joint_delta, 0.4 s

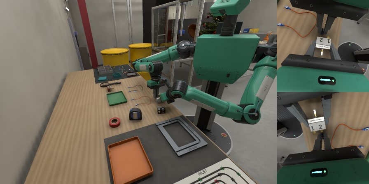R joints 38 64 -38 131 76 -102 -5, 430 -314 30, 4 5 -100, 86 -50 1, 9. L joints 50 -8 -58 83 -105 84 -47, 450 -263 22, -35 -60 -72, -86 51 0, 44. Torso joints 544. Camera 1108 10 479, -72 -50 -48, -55 83 -4

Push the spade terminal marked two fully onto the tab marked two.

R500494501499497508502491 L500497498499498498502487
